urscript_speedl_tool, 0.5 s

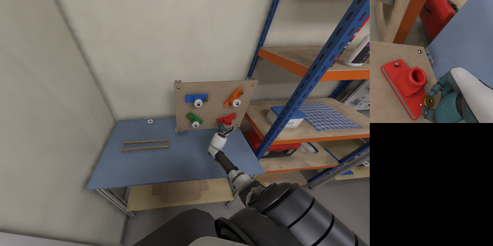R 254 600 646, -9 0 100, 70 72 6, 9, tips 15 30 124, 15 63 125, 6 45 63, -10 43 56, -22 42 51. Base. Head -30 42. Camera 1544, 0 67 74, 100 0 0

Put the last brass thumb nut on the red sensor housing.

speedl(in_tool([0.002, -0.001, 0.003, 0.00, 0.00, 0.47]), a=5)
rq_move(255)
set_thumb([0.000, 0.000, 0.000])
set_index([0.000, 0.000, 0.000])
set_middle([0.000, 0.000, 0.000])
set_ring([0.000, 0.000, 0.000])
set_little([0.000, 0.000, 0.000])
set_base([0.000, 0.000, 0.000])
set_head([0.00, 0.00])
